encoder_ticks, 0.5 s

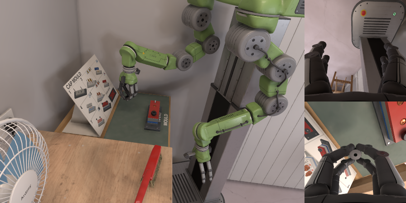R joints -7 -39 85 63 127 139 2, 417 -153 935, 0 0 -100, -67 75 0, 2, tips 19 -8 146, 18 9 146, -18 10 146, -18 -9 146. L joints -8 -61 31 96 155 90 -109, 98 190 695, -17 0 -99, 0 -100 0, 126, tips 18 74 147, 18 -74 147, -18 -74 147, -18 74 147. Torso joints 760. Base. Camera 607 797 1520, -28 -80 -53, -96 27 10
1963,1601,3018,2759,3489,3632,2074,2,19,-8,146,18,9,146,-18,10,146,-18,-9,146,1957,1349,2400,3141,3809,3070,808,126,18,74,147,18,-74,147,-18,-74,147,-18,74,147,760,0,0,2048

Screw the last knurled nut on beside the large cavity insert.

1961,1591,3021,2767,3487,3634,2075,0,18,-4,144,20,3,143,-16,5,144,-16,-4,144,1960,1346,2398,3144,3811,3064,807,126,18,74,147,18,-74,147,-18,-74,147,-18,74,147,760,-12,6,2014
